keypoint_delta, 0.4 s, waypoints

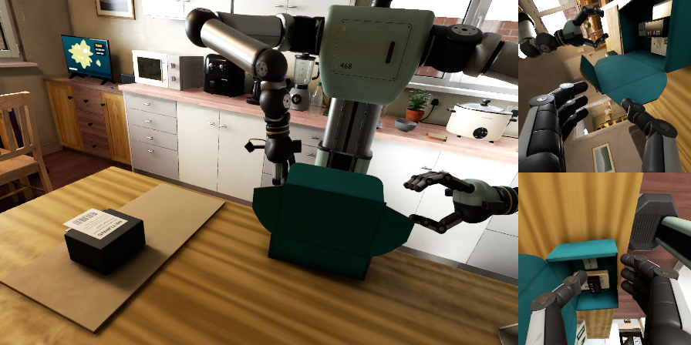R 99 347 655, 20 98 -5, 26 -1 97, 50, tips 0 -36 145, 23 32 147, 0 32 146, -23 32 147. L 360 266 483, -98 16 7, 13 92 -37, 50, tips 0 35 145, 23 -33 146, 0 -33 147, -23 -32 147. Base. Camera 1313, 4 43 90, 100 -9 0

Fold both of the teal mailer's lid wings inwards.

R401474465564477489564474480t500501500i500501499m500501500r500501500 L523481479513525502507551528t500500500i500501501m500500500r500500500 B500500500
